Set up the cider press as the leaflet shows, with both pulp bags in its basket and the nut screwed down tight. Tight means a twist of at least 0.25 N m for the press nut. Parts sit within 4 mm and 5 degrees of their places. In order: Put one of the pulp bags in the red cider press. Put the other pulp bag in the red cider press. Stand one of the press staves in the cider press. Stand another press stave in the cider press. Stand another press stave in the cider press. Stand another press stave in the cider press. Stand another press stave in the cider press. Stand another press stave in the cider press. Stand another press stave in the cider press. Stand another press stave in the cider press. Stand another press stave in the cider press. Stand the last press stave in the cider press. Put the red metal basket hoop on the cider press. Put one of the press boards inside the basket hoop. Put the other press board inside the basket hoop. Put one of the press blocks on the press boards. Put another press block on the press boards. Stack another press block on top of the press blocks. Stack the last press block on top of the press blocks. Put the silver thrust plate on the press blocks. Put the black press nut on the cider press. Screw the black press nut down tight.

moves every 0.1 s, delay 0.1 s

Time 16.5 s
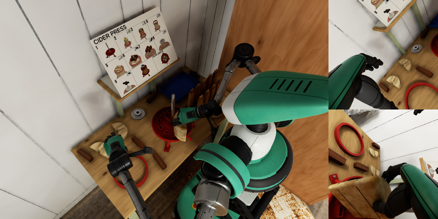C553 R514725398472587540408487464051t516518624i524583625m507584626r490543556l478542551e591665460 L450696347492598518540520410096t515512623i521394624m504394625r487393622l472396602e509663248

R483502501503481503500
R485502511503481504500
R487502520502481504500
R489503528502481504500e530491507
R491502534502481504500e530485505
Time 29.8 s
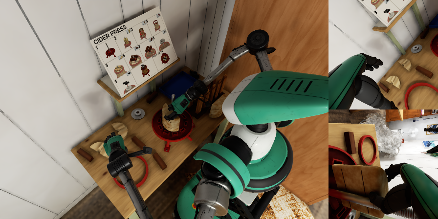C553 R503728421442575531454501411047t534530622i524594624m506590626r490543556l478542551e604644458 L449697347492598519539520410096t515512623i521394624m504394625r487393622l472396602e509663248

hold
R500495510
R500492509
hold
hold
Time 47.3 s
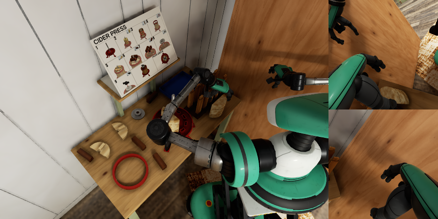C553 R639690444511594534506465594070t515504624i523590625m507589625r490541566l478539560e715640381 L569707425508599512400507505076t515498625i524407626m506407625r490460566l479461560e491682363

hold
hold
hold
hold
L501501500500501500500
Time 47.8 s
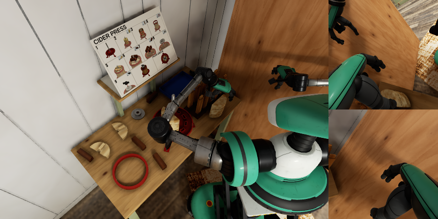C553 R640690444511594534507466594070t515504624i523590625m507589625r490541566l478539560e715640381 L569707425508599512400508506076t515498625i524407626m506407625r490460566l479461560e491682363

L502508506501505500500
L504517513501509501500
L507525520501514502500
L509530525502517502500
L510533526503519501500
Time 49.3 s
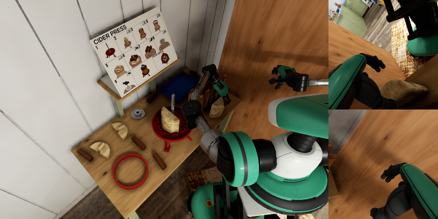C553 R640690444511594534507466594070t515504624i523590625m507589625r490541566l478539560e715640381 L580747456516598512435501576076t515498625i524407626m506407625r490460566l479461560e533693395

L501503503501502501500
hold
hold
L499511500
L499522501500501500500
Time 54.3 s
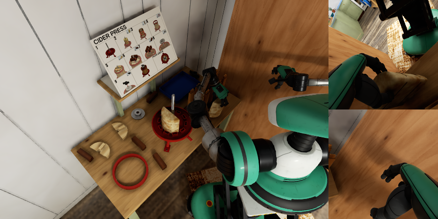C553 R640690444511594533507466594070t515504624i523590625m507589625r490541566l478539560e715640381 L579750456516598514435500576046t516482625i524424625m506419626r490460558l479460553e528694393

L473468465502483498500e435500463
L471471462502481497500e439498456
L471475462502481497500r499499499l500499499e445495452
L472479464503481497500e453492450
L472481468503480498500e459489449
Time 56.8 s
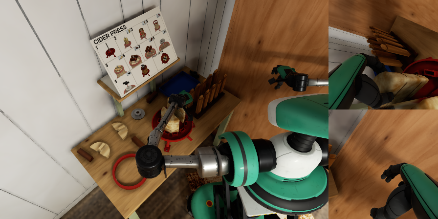C553 R640690444511594534507466594070t515504624i523590625m507589625r490541566l478539560e715640381 L519728431474591532422500438046t516482625i524424625m507419626r490457556l478458551e481673325

hold
L501497499501500501500
hold
L499501497
L495508494498501500500
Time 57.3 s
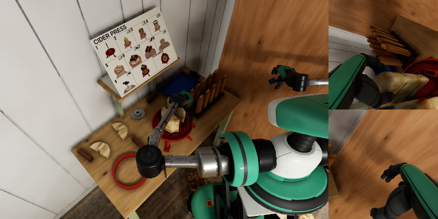C553 R640690444511594534507466594070t515504624i523590625m507589625r490541566l478539560e715640381 L519728431474591533422500437046t516482625i524424625m507419626r490457556l478458551e482673325

L494509493497502500500
L496504496
hold
L501497499
hold
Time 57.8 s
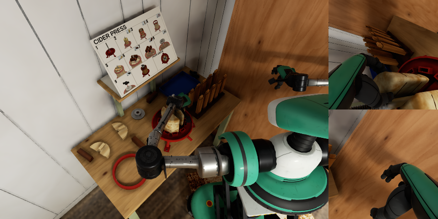C553 R640690444511594534507466594070t515504624i523590625m507589625r490541566l478539560e715640381 L517732429475592530421498439046t515482625i524424625m507419626r490457556l478458551e482673324

L501497498
L501496497501501500500
L501496497501501499500
hold
hold
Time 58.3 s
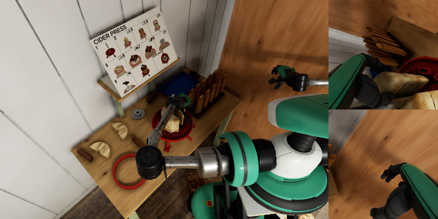C553 R640690444511594534507466594070t515504624i523590625m507589625r490541566l478539560e715640381 L517731429476592531420500439046t515482625i524424625m507419626r490457556l478458551e482672323

hold
L501497499501501501500
L501498499502501502500
L501500498502501502500
L500502498
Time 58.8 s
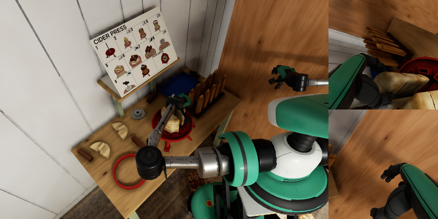C553 R640690444511594534507466594070t515504624i523590625m507589625r490541566l478539560e715640381 L517732429475591532420499440046t515482625i524424625m507419626r490457556l478458551e482672323

L500503499
L501503499501500500500
L501503499
L501503499
L501503500
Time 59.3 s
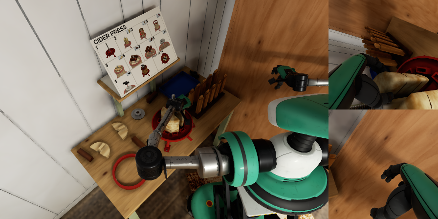C553 R640690444511594534507466594070t515504624i523590625m507589625r490541566l478539560e715640381 L517735429476591532420500440046t515482625i524424625m507419626r490457556l478458551e482673323

L501503500
L500503499
L500503499
L500503499
L501503499
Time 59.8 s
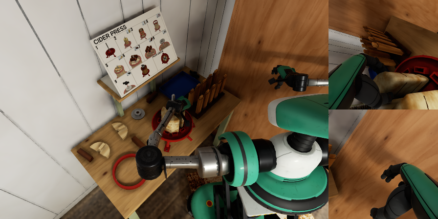C553 R640690444511594534507466594070t515504624i523590625m507589625r490541566l478539560e715640381 L517738429476591533420500440046t515482625i524424625m507419626r490457556l478458551e482673324

L501504498
L500497499
L500496498
Lm499524491
hold
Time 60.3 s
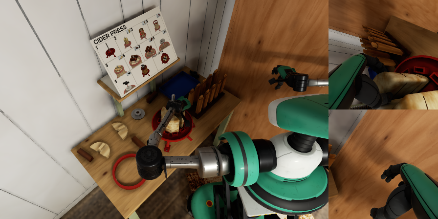C553 R640690444511594533507466594070t515504624i523590625m507589625r490541566l478539560e715640381 L517738429476591532420500440046t514482625i524424625m507419626r490457556l478458551e482673324

hold
hold
L500499500t502471492i499515497m500516495
Lt500493499i500504500m500504499
L501499499500500500500t500501500i500499500m500499500
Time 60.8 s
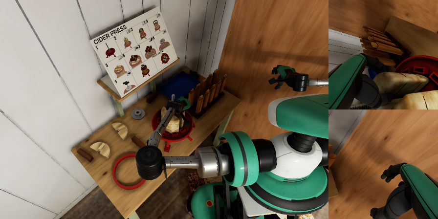C553 R640690444511594534507466594070t515504624i523590625m507589625r490541566l478539560e715640381 L517738429476591533420500440046t514483625i524424625m507419626r490457556l478458551e482673324

Lt500501500i499498500m500499500
Lt500501500i500498500m500498500
Lt500501500i500498500m500498500
Lt500507499i500494500m500494499r500501502l500501501
Lt501507500r500504503l500500503
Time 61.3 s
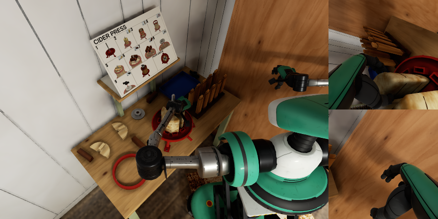C553 R640690444511594534507466594070t515504624i523590625m507589625r490541566l478539560e715640381 L518737429476591533420500440053t514486625i524421625m507416626r490457556l478458551e482673324

Lt501504500i500497500m500498500r500501505l500501503
Lt501500500m500502500r500501504l501502506
L500499500m500504500r500499505
L500497500m500504500r500501505l500500503
L500493500t500499500r500501504l500500502
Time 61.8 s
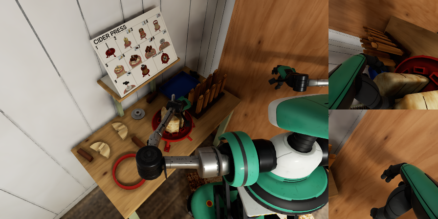C553 R640690444511594534507466594070t515504624i523590625m507589625r490541566l478539560e715640381 L518737429476591533420500440060t515490624i524417625m507415625r490459563l478461558e482673324

L500490499r500500502
L500488499r500500501
L500485499l501500501
L499483498
L498485493499500499500
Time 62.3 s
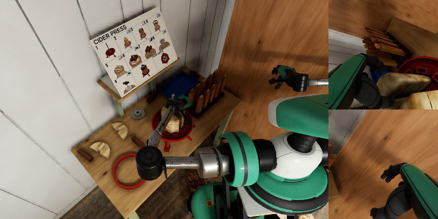C553 R640690444511594534507466594070t515504624i523590625m507589625r490541566l478539560e715640381 L517732428476591533420500440058t515490624i524417625m507417626r490460566l479461559e482672322

L496489487499499498500
L494494480498498497500
L491499473497498497500
L488504464496497495500
L484509458495496494500
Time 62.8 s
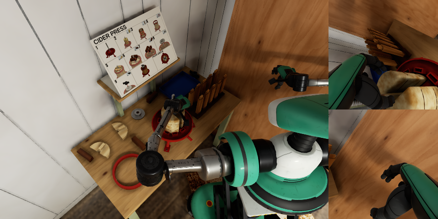C553 R640690444511594534507466594070t515504624i523590625m507589625r490541566l478539560e715640381 L515728419479593529421501439058t515490624i524417625m507417626r490460566l479461560e484663311

L479512455494495493500
L475515456494495492500
L469517460494495491500
L463520465493495491500
L457528468492496491500m500505500
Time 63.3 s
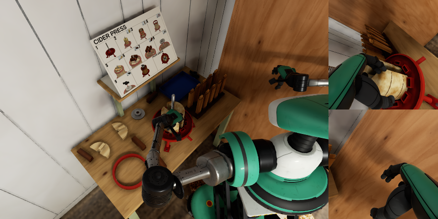C553 R641690444511594534507466594070t515504624i523590625m507589625r490541566l478539560e715640381 L503734397490597520427506431059t515490624i524417625m506414625r490460566l479461560e491658295

L456527475493496491500
L457525478494496491500
L462522482495496492500
L469518486496497494500
L477513491497498496500
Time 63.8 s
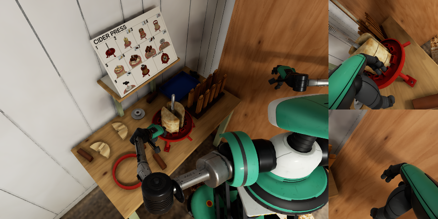C553 R640690444511594534507466594070t515504624i523590625m507589625r490541566l478539560e715640381 L483747385504599510434510426058t515490624i524417625m506417625r490460566l479461560e489664296

L488506496
L496502498500499500500
hold
hold
R500498500 L500498501
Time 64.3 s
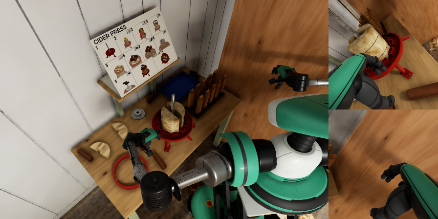C553 R640690444511594534507466594070t515504624i523590625m507589625r490541566l478539560e715640381 L479750383507599509436511424058t515490624i524417625m506417625r490460566l479461560e489665297

R500493499e503505503 L500493501e500498498
R500484499e505506506 L500485500e500491496
R501476499501500500500e505501505 L500476499e499483495
R502471499e503496504 L501471499e499479496
R501472499e502492503 L501472500e499478497
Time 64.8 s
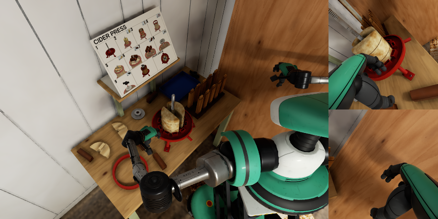C553 R640682443511593534507465593070t515504624i523590625m507589625r490541566l478539560e717641382 L478742383507599509436511424058t515490624i524417625m506417625r490460566l479461560e489659295

R500474500e501490502 L500474500e499477498
R500478501e500489501 L500477500e498477499
R500479501e500490502 L500478500e498477500
R500479501e499490502 L500478500e498477501
R500483501e499493503 L500483500e498478502
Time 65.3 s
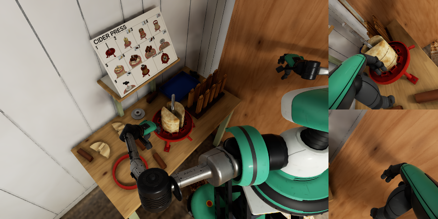C553 R640669443511593534507465593070t515504624i523590625m507589625r490541566l478539560e717635383 L479729383507599509436511424058t515490624i524417625m506417625r490460566l479461560e488648295

R500492501499500500500e500500503 L500491500e498484503
Re499504503
hold
hold
hold
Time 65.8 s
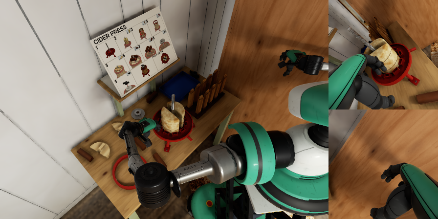C553 R640667444511594533507466594070t515504624i523590625m507589625r490541566l478539560e717636384 L479726383507599509436511424058t515490624i524417625m506417625r490460566l479461560e487643296

hold
B501501503
B502502513
B504505526
B506508539
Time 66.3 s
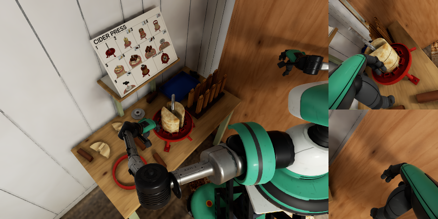C553 R635666445509594534503466594070t515504624i523590625m507589625r490541566l478539560e714636389 L476726379506599509438511422058t515490624i524417625m506417625r490460566l479461560e487643292

B508510550
B510512561
B511514570
B512516576
B513516580
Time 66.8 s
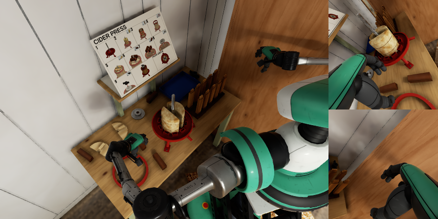C553 R605667451503594535485466593070t515504624i523590625m507589625r490541566l478539560e690636413 L461726356504599510454511412058t515490624i524417625m506417625r490460566l479461560e490643270

R500499499 B513517582
B513517582
B512516578
B511514573
B510513565
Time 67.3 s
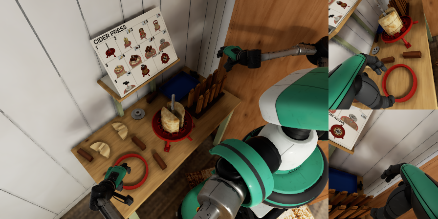C553 R556667448493594534458466584070t515504624i523590625m507589625r490541566l478539560e653636436 L448726314501599511483511402058t515490624i524417625m506417625r490460566l479461560e500643243

B509511556
B507509544
B505506532
B504504518
hold
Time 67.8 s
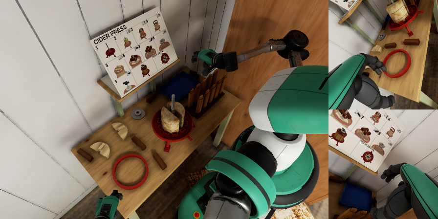C553 R535666442488594533447466577070t515504624i523590625m507589625r490541566l478539560e632636444 L446726294500599511497511401058t515490624i524417625m506417625r490460566l479461560e508643231

hold
hold
hold
hold
hold
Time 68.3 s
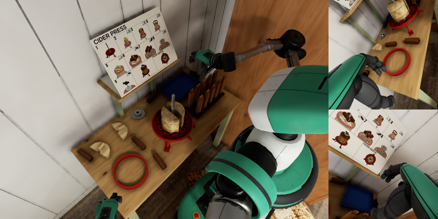C553 R534666442487594533446466577070t515504624i523590625m507589625r490541566l478539560e632636444 L447726293500599511497511401058t515490624i524417625m506417625r490460566l479461560e508643231

R497505503492502503500t500506500i500495500m500495500
R495510506484503507500t500511500i500489500m500489500
R493515508477505511500t500512500i500488500m500488500
R492516507473507513500t500511500i500488500m500488500
R491516505470508515500t500499500i500499500m500499500
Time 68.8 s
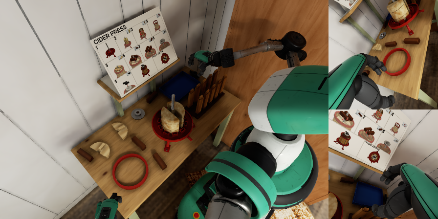C553 R531672443476597506455484588046t515516624i523577625m507577625r490541566l478539560e636640444 L447726293500599511497511401058t515490624i524417625m506417625r490460566l479461560e508643231

R490515503469509515500t500510499i500495500m500495499r500500498l501501499
R490513501469509515500t499500500i500498500m500497500r500499500l501500500
R491510500469510515500t500504500i500495500m500495500
R491508499470510515500t500504500i500497500m500498500
R491506498470511515500t502521495i499490498m499491497r500501498l500501498
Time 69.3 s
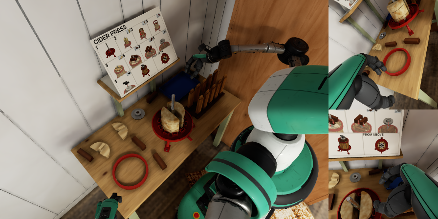C553 R525678442450578463470524592036t515521624i523572625m507572625r490540566l479539560e642647443 L446726293500599511497511401058t515490624i524417625m506417625r490460566l479461560e508643231

R491504498470511515500t500501500i500499500m500499500r500501500l500501500
R491502498469511514500t500496501m500501501e510506497
R491501498469512514500r500500501l500500501
R491499498470512513500
R492498499470512513500
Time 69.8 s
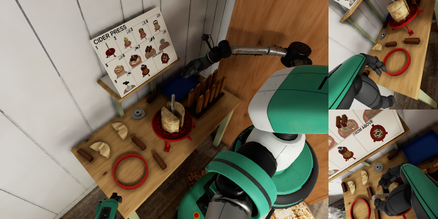C553 R519677440428541444476560576033t515523624i523570625m506571625r490541566l479540560e646651442 L446726293500599511497511401058t515490624i524417625m506417625r490460566l479461560e508643231

R492496501469512512500
R492497501469512512500
R492496502469512512500
R493496504469513511500
R494495505469513511500
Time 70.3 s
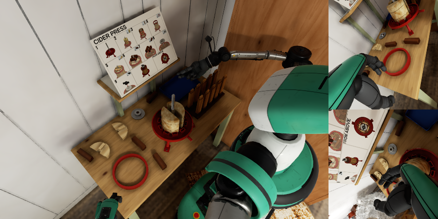C553 R515674441412494452473588540033t515523625i523571625m506571625r490541566l479539560e648655441 L446726293500599511497511401058t515490624i524417625m506417625r490460566l479461560e508643231

R494496506469512511500
R495497507469512510500
R495498509469512510500
R496499509471512509500
R498500507481508506500
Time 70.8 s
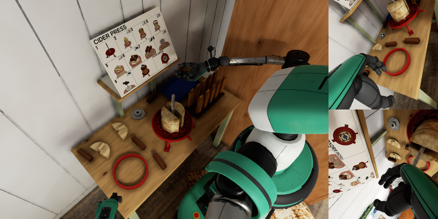C553 R512671446409460486460592496033t515523625i523571625m506571625r490541566l479539560e649660440 L446726293500599511497511401058t515490624i524417625m506417625r490460566l479461560e508643231

hold
hold
R500499499500500500500
hold
hold
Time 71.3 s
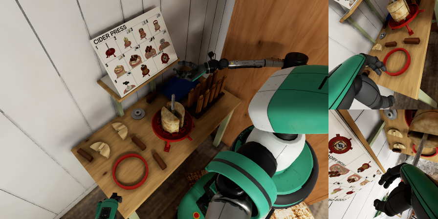C553 R511671448410456495457589487033t515523625i523571625m506571625r490541566l479539560e649661440 L446726293500599511497511401058t515490624i524417625m506417625r490460566l479461560e508643231

hold
hold
hold
R500500499
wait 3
R499500505488505504500
